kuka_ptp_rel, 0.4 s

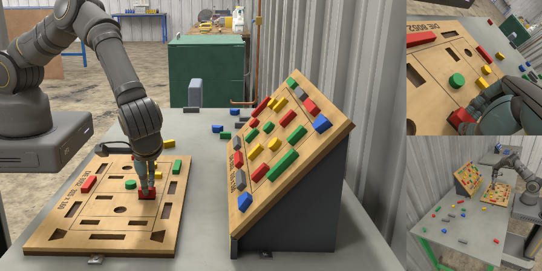R joints 19 52 -29 83 46 85 -155, 408 -195 44, -1 -1 -100, -5 100 -1, 10, tips 12 26 104, 17 49 105, 4 49 105. Torso joints 592. Base. Camera 564 -933 433, -4 94 -34, 100 4 -1

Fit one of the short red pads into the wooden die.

PTP_REL {A1 0.43, A2 1.32, A3 0.53, A4 -0.37, A5 0.32, A6 -0.88, A7 -0.46}
GRIP(0.0)
